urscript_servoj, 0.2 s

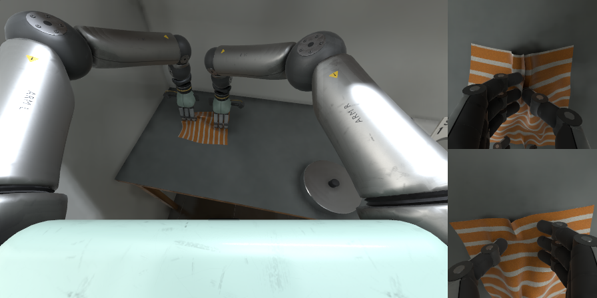R joints 100 -6 -124 56 -65 27 -18, 629 8 820, -1 0 -100, -99 12 1, 39, tips 0 -29 145, 23 28 147, 0 28 147, -23 28 147. L joints 104 14 -126 68 -65 26 -43, 643 159 840, -3 0 -100, 99 -13 -3, 0, tips 0 8 144, 23 -9 146, 0 -9 145, -23 -10 146. Torso joints 662. Base. Head 0 58. Camera 125 1 1373, 53 0 -85, 0 -100 0
servoj([1.7399, -0.1090, -2.1714, 0.9703, -1.1331, 0.4798, -0.3202]) # right
rq_move(175) # right
set_thumb([0.000, -0.029, 0.145]) # right
set_index([0.023, 0.028, 0.147]) # right
set_middle([0.000, 0.028, 0.147]) # right
set_ring([-0.023, 0.028, 0.147]) # right
servoj([1.8224, 0.2501, -2.2038, 1.1810, -1.1405, 0.4499, -0.7531]) # left
rq_move(255) # left
set_thumb([0.000, 0.008, 0.144]) # left
set_index([0.023, -0.009, 0.146]) # left
set_middle([0.000, -0.009, 0.145]) # left
set_ring([-0.023, -0.010, 0.146]) # left
set_torso([0.662])
set_base([0.000, 0.000, 0.0000])
set_head([0.0002, 1.0120])

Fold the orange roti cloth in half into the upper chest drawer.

servoj([1.7312, -0.1070, -2.1759, 0.9665, -1.1252, 0.4721, -0.3232]) # right
set_ring([-0.023, 0.029, 0.147]) # right
set_thumb([0.000, 0.006, 0.143]) # left
set_middle([0.000, -0.003, 0.143]) # left
set_ring([-0.023, -0.009, 0.146]) # left
set_base([0.000, 0.000, 0.0003])
set_head([0.0020, 1.0116])
